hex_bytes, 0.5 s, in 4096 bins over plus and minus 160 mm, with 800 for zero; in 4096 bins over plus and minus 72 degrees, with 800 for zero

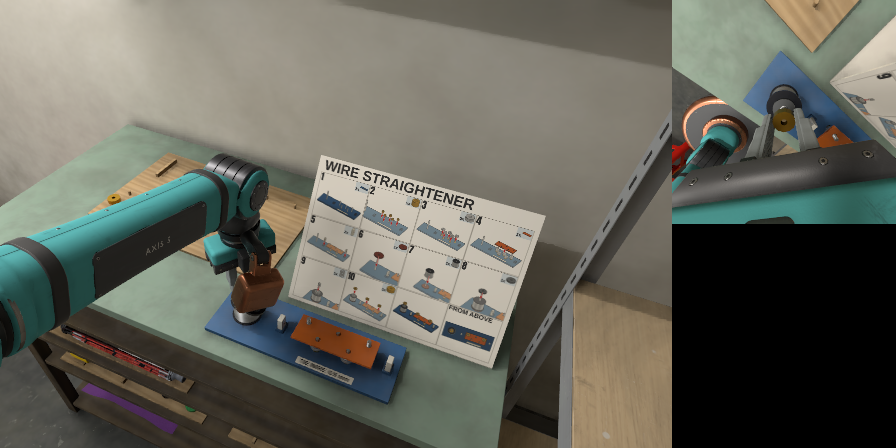R -125 656 559, 0 100 0, 85 0 53, 28. Camera 763, 4 67 74, 100 -7 0

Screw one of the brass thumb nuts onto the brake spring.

7FF7FA8027FC7FDB2B9AF
